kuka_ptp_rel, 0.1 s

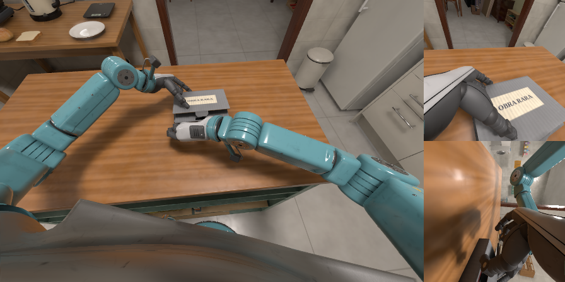R joints 60 15 -78 106 40 -36 -41, 428 158 45, 62 44 -65, -45 88 16, 41, tips 15 8 117, 15 85 118, 6 43 74. L joints 38 43 -28 103 60 -62 66, 554 186 50, -3 -75 -66, -93 -23 30, 73, tips 16 13 122, 16 -105 124, 6 -44 75. Torso joints 265. Base. Camera 151 14 463, 50 11 -86, 20 -98 0

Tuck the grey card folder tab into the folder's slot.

R: PTP_REL {A1 -0.29, A2 -0.28, A3 -0.65, A4 -0.84, A5 -0.33, A6 0.30, A7 -0.53}
R: GRIP(41.5)
L: GRIP(71.2)
